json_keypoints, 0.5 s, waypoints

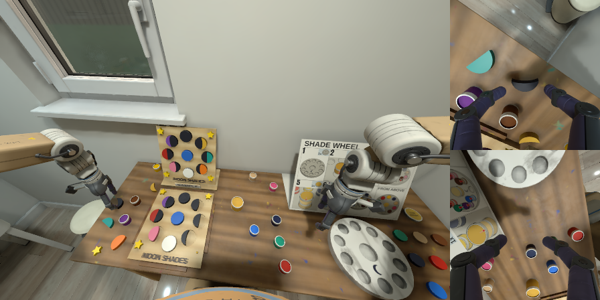R 307 -299 146, 0 0 -100, -87 49 0, 52, tips 0 -35 146, 0 34 147. L 409 464 45, 0 0 -100, 87 50 0, 56, tips 0 37 146, 0 -36 147. Base. Camera 101 1 622, 72 1 -69, 1 -100 0
{"right": {"points": [306.8, -299.5, 266.4, 338.1, -317.3, 146.3, 275.0, -281.7, 146.4], "thumb": [0.0, -34.9, 146.1], "index": [0.0, 34.1, 146.7]}, "left": {"points": [409.1, 464.2, 164.8, 442.2, 483.1, 44.8, 376.1, 444.8, 44.8], "thumb": [0.0, 36.7, 146.3], "index": [0.0, -36.2, 146.5]}, "base": [0.0, 0.0, 0.000]}

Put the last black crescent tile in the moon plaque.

{"right": {"points": [307.2, -300.3, 266.1, 338.1, -318.3, 146.0, 274.8, -282.5, 146.3], "thumb": [0.0, -35.1, 146.1], "index": [0.0, 34.3, 146.7]}, "left": {"points": [409.3, 464.2, 138.8, 439.8, 480.4, 18.7, 378.5, 447.4, 18.9], "thumb": [0.0, 32.7, 146.3], "index": [0.0, -31.3, 146.1]}, "base": [0.1, -0.4, -0.001]}
